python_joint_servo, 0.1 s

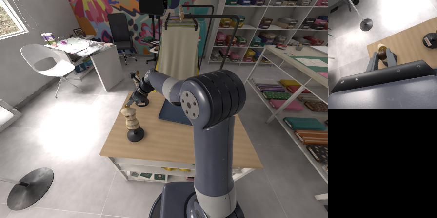R joints -31 33 74 43 54 106, 488 401 1096, 5 67 -74, 100 -9 -1, 24. Torso joints 507. Base. Head 6 45. Camera 21 162 1534, 70 7 -71, 10 -100 0
arm.servo_j([-0.541, 0.570, 1.288, 0.748, 0.945, 1.852])
arm.gripper.move(0.024)
torso.move(0.507)
base.move(0.000, 0.000, 0.000)
head.move(0.098, 0.794)

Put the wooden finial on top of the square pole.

arm.servo_j([-0.568, 0.596, 1.254, 0.739, 0.933, 1.882])
arm.gripper.move(0.000)
